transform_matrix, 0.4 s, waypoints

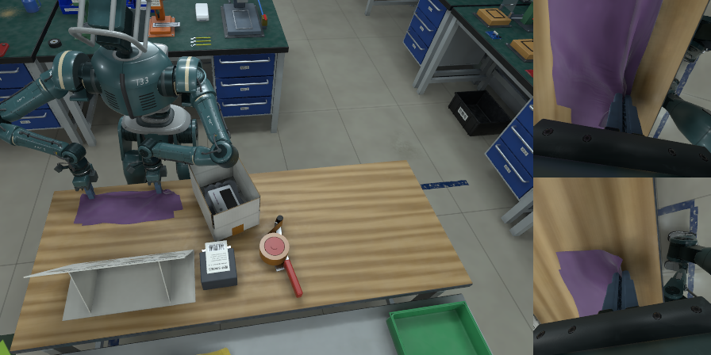R 333 -187 23, 20 2 -98, -97 -17 -20, 2. L 295 73 22, 21 3 -98, -97 -15 -21, 2. Base. Camera 1103 461 1167, -61 4 -79, -1 100 5
right matrix: 0.167 -0.965 0.202 0.333 -0.986 -0.166 0.017 -0.187 0.017 -0.202 -0.979 0.023; gripper: 0.002
left matrix: 0.156 -0.965 0.211 0.295 -0.988 -0.153 0.028 0.073 0.005 -0.213 -0.977 0.022; gripper: 0.002
base: 0.000 0.000 0.000

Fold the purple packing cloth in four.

right matrix: 0.193 -0.967 0.166 0.327 -0.981 -0.193 0.017 -0.176 0.016 -0.166 -0.986 0.023; gripper: 0.000
left matrix: 0.182 -0.968 0.175 0.282 -0.983 -0.180 0.027 0.083 0.005 -0.177 -0.984 0.022; gripper: 0.001
